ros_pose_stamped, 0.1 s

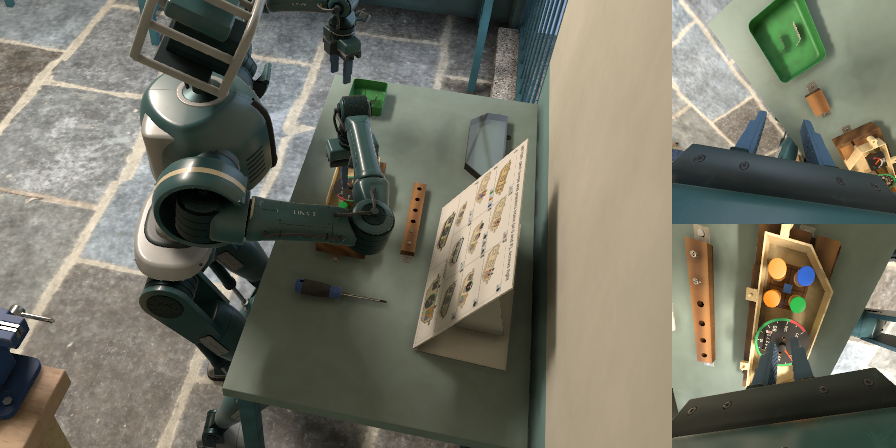R 328 82 105, 0 -1 -100, -97 -26 0, 19. L 299 445 148, 0 -1 -100, 56 -83 1, 48. Base. Camera 283 -1110 1256, 1 68 -74, 100 2 3
right_pose: {position: {x: 0.3283, y: 0.0819, z: 0.1051}, orientation: {x: 0.793, y: -0.609, z: 0.002, w: 0.001}}
right_gripper: {position: 0.0187}
left_pose: {position: {x: 0.2991, y: 0.4454, z: 0.1483}, orientation: {x: 0.957, y: 0.291, z: -0.001, w: 0.004}}
left_gripper: {position: 0.0482}
base: {forward: 0.0000, left: 0.0000, turn_left: 0.000}

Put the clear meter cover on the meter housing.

right_pose: {position: {x: 0.3241, y: 0.0361, z: 0.1151}, orientation: {x: 0.814, y: -0.581, z: 0.003, w: 0.001}}
left_pose: {position: {x: 0.3456, y: 0.4382, z: 0.1443}, orientation: {x: 0.926, y: 0.378, z: -0.001, w: 0.004}}
left_gripper: {position: 0.0882}
